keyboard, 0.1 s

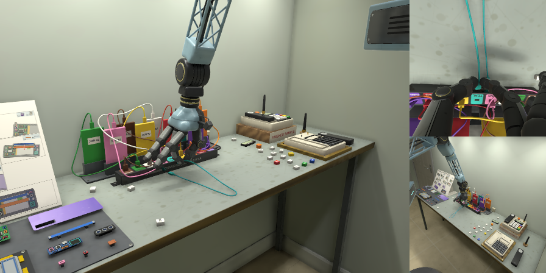R -66 351 920, -11 99 3, -75 -6 -66, 1, tips 0 -11 176, 30 124 157, 0 13 179, -30 123 159. Base. Camera 1231, 0 29 96, 100 0 0

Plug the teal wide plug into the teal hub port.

> a2 w1 k3 l3 x1
